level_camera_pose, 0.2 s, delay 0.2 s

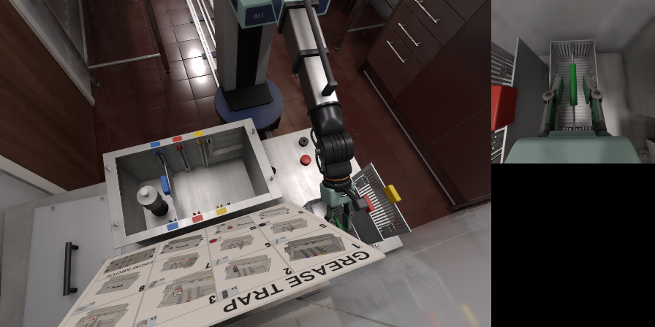R 299 678 131, 23 70 -67, -95 0 -32, 34. Camera 767, 5 91 42, 100 -6 0
R575670283523570433405500468034

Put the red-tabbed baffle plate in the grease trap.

R573657294524566429405502470034
